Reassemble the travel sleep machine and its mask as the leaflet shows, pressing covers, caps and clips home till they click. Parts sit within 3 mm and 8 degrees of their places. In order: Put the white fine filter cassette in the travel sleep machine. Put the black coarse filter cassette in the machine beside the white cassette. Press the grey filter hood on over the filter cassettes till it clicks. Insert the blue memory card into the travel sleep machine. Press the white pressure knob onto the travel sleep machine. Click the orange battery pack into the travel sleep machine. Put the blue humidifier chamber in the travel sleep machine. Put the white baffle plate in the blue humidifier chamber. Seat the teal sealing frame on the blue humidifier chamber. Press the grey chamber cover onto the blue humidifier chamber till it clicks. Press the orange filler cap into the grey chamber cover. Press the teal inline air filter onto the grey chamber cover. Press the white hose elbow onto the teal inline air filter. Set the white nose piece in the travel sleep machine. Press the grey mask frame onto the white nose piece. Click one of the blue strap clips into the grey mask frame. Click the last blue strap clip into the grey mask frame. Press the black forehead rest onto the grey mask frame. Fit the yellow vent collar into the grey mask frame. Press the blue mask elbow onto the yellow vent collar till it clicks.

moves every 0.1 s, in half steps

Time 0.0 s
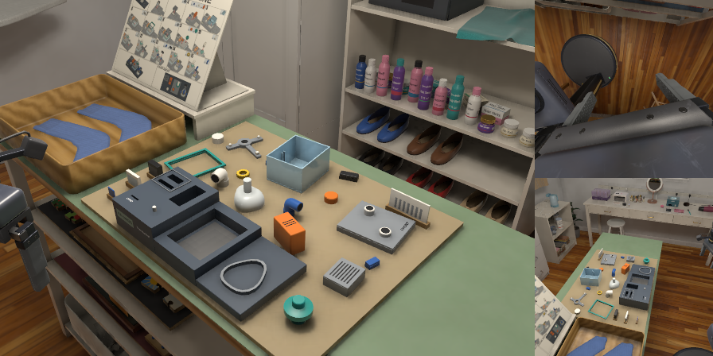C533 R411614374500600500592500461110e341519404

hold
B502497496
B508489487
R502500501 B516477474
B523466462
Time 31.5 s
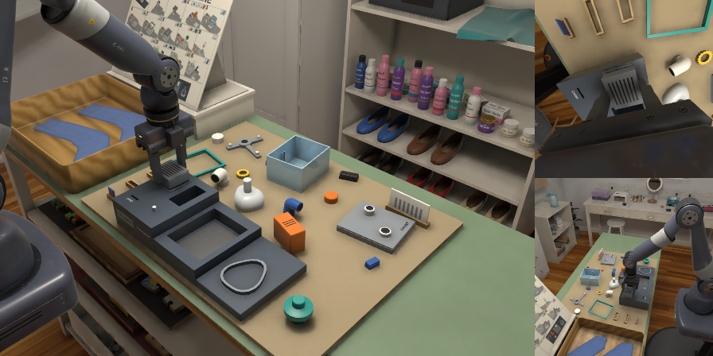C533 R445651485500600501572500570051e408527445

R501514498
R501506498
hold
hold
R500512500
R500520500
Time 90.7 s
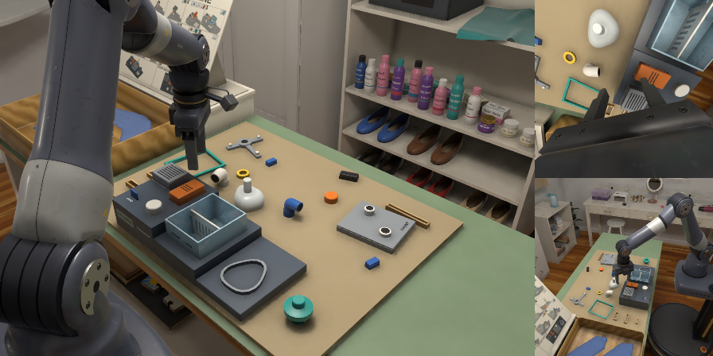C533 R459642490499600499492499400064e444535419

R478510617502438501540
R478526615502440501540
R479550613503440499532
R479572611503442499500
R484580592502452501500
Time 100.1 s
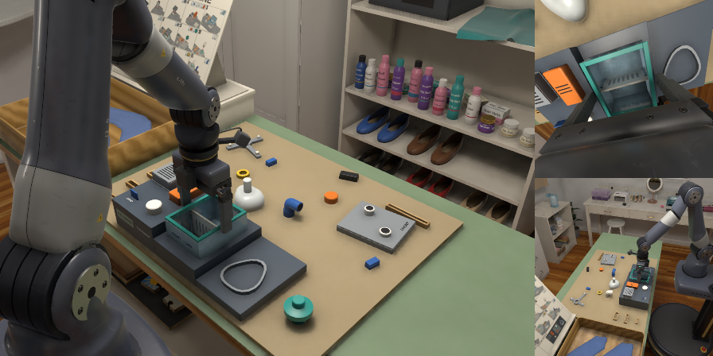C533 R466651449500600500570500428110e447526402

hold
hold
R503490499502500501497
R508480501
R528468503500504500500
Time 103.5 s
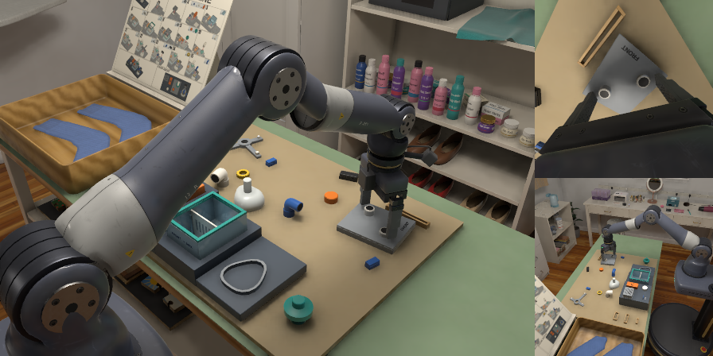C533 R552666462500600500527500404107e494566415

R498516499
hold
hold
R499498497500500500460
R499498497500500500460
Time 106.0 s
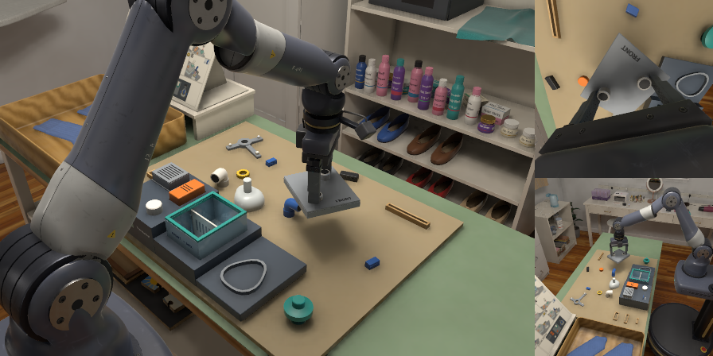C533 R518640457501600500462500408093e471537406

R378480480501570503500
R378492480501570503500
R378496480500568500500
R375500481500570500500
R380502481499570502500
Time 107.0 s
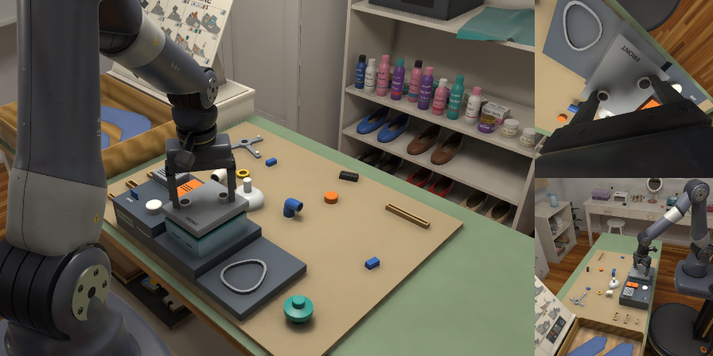C533 R466643450500600500401500486093e444523396

hold
hold
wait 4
R503500499
hold
hold
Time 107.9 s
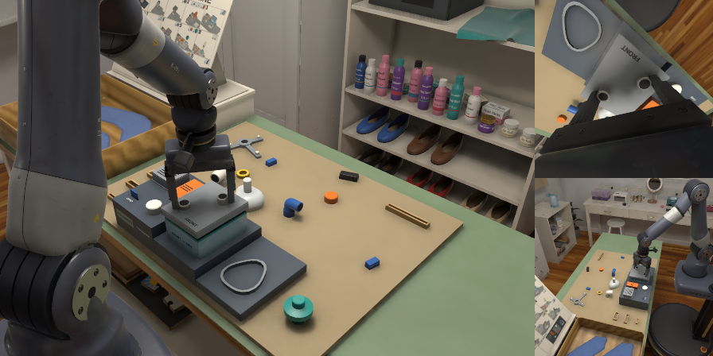C533 R466644450500600500401500485093e444523397

hold
R501500498
R501504498
R501508498
R501508498
R501510498
R501510498
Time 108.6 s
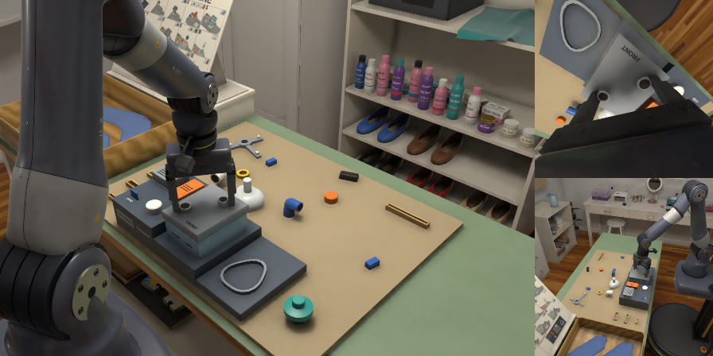C533 R466646450500600500401500485093e445523398

hold
hold
hold
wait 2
R500506500
R500512500
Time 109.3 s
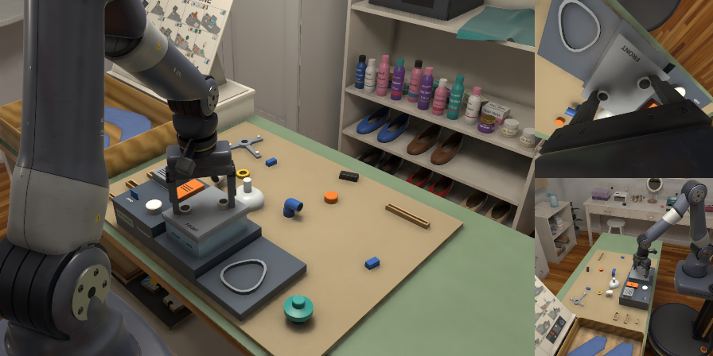C533 R466647450500600500401500485093e445524399

R501514498
R501510498
R501516498
R501524498
R501530498
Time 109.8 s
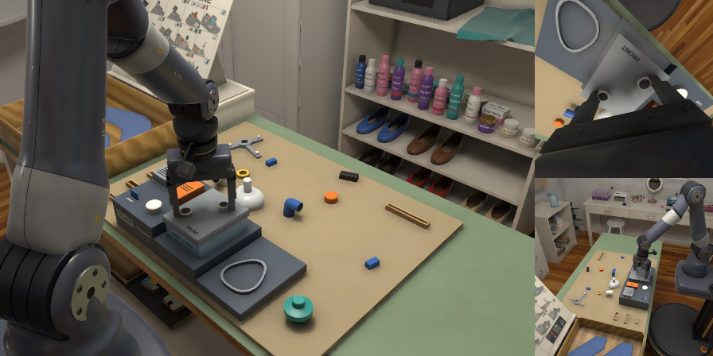C533 R466648450500600500401500485093e446524400

R501536498
hold
R501534498
hold
hold
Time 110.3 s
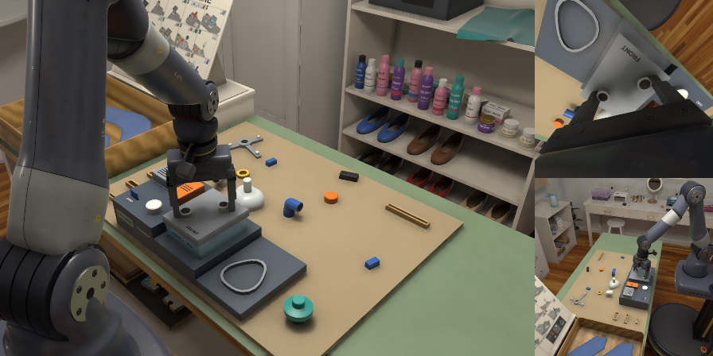C533 R466649450500600500401500485093e446525401

hold
hold
hold
R501520498
R501510498
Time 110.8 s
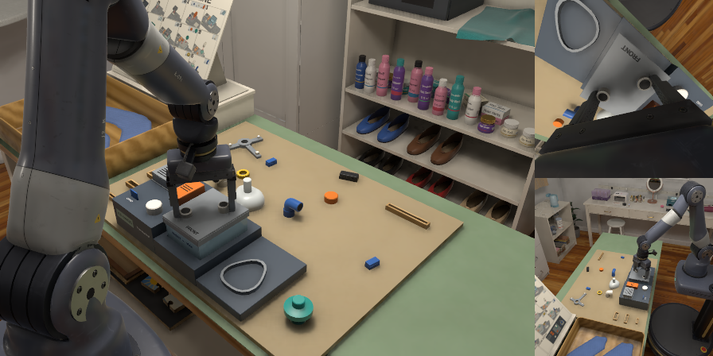C533 R466649450500600500401500485093e446525401

R501504498
R501502498
R501500498
hold
hold
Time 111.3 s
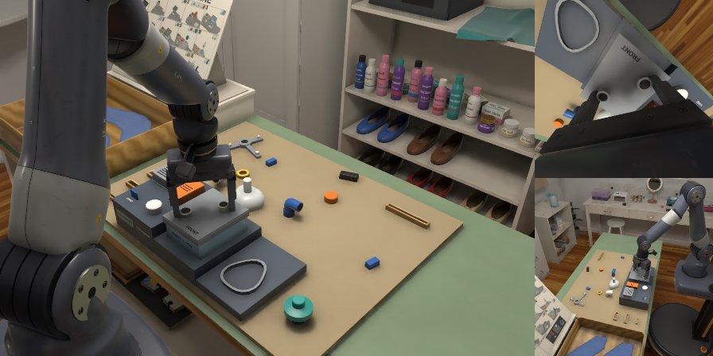C533 R466649450500600500401500485093e446525400

R501500498500502500510
hold
hold
hold
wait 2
R501484498
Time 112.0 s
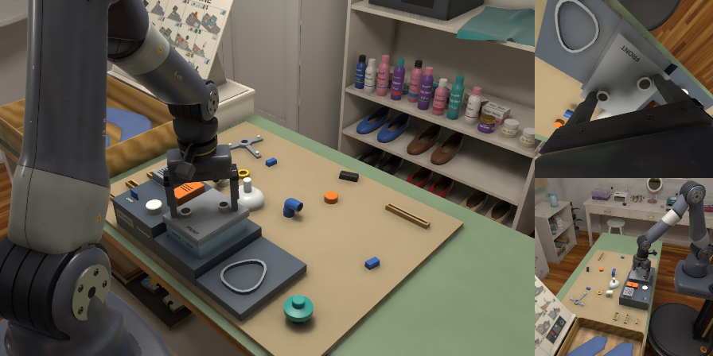C533 R466649450500600500401500486103e446525400

R501468498
R501460498
R501462498
R501476498
hold
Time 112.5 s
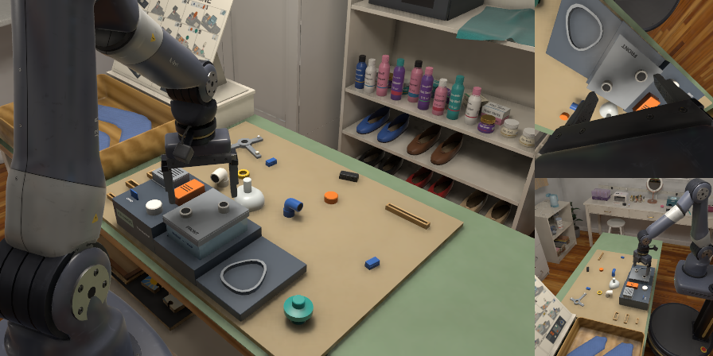C533 R466640450500600500401500486103e443522394

hold
hold
B500503500
B500511500
R498500499 B500523500
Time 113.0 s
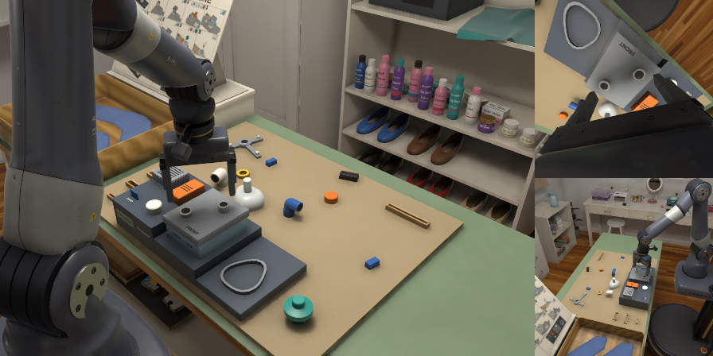C533 R464640452500600500401500486103e442522396

B500535499
B501545499
B501553499
B501559499
B500562498
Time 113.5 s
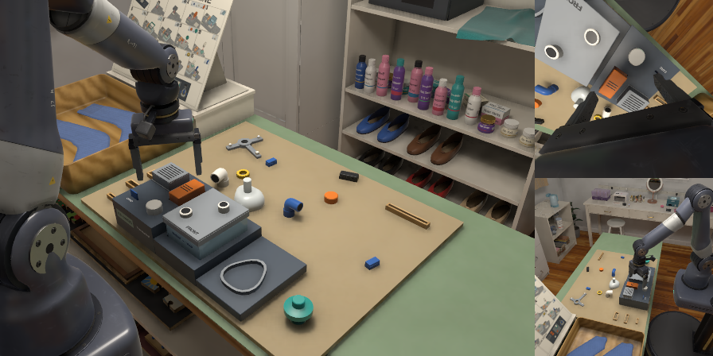C533 R446640472500600500401500486103e425522414

B500565499
B500563499
B501561499
B501554499
B501547499
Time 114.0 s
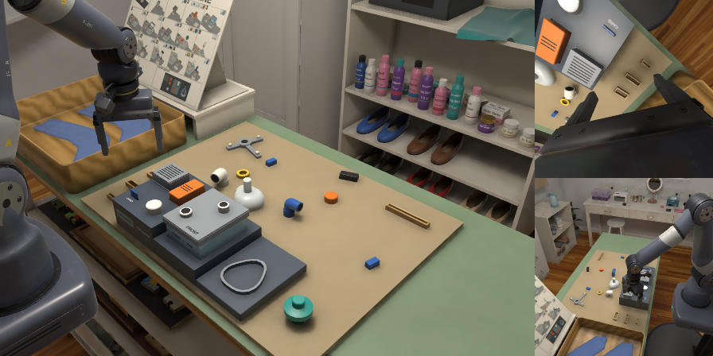C533 R423640496500600500401500487103e402522438

B500537499
B500527499
B500515500
hold
hold
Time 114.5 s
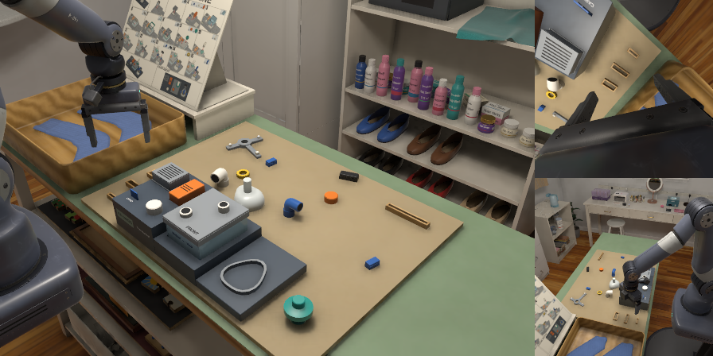C533 R417640503500600500401500487103e393522447

hold
hold
hold
hold
R509500497500500500460
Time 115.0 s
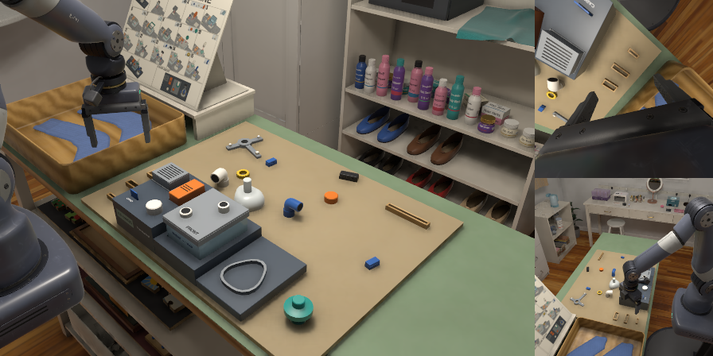C533 R417640502500600500401500487102e393522447

R523500495500500500460
R553498493500498500460
R584498490500498500460
R604500486500498500463
R615500486500496500500
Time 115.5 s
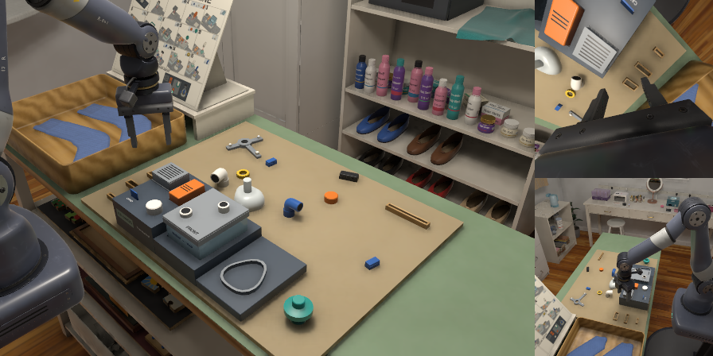C533 R437640500500600500401499485057e401524449

R617498485
R615498486501496498500
R615500486501496498500
R616500486501496498500
R617500485
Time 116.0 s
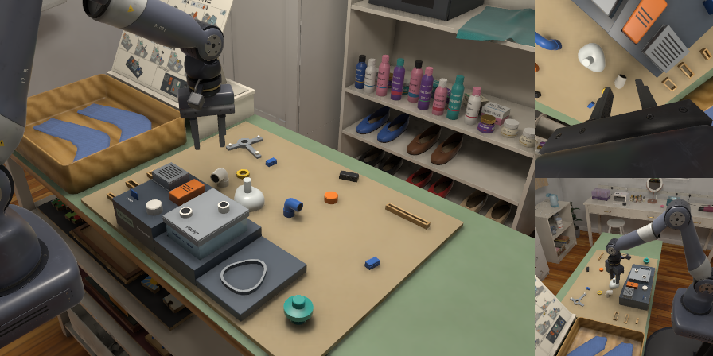C533 R469640496500600500402500482043e417530451

R617498485498496499500
R615498486
R615502486501496498500
R617514485
R616530486501496498500
